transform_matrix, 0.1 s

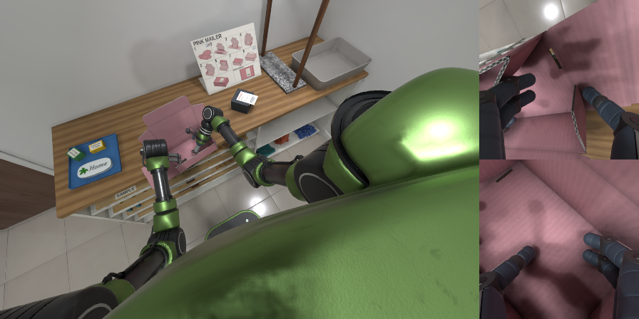R 610 -34 823, 36 43 -83, 84 -54 8, 59, tips 0 -39 146, 12 38 147, -12 37 147. L 562 107 845, 17 -26 -95, 40 90 -18, 58, tips 0 38 146, 12 -37 146, -12 -37 146. Base. Camera 85 -31 1594, 38 -21 -90, -48 -87 0
right matrix: 0.412 0.837 0.359 0.610 0.721 -0.541 0.434 -0.034 0.557 0.080 -0.826 0.823; gripper: 0.059; thumb: 0.000 -0.039 0.146; index: 0.012 0.038 0.147; middle: -0.012 0.037 0.147
left matrix: -0.902 0.397 0.170 0.562 0.346 0.900 -0.264 0.107 -0.258 -0.179 -0.949 0.845; gripper: 0.058; thumb: 0.000 0.038 0.146; index: 0.012 -0.037 0.146; middle: -0.012 -0.037 0.146
base: 0.000 0.000 0.000

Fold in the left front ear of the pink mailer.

right matrix: 0.408 0.837 0.366 0.609 0.731 -0.539 0.418 -0.034 0.547 0.097 -0.832 0.813; gripper: 0.063; thumb: 0.000 -0.042 0.147; index: 0.012 0.037 0.146; middle: -0.012 0.038 0.147
left matrix: -0.836 0.510 0.202 0.566 0.447 0.847 -0.289 0.142 -0.318 -0.151 -0.936 0.871; gripper: 0.059; index: 0.012 -0.038 0.146
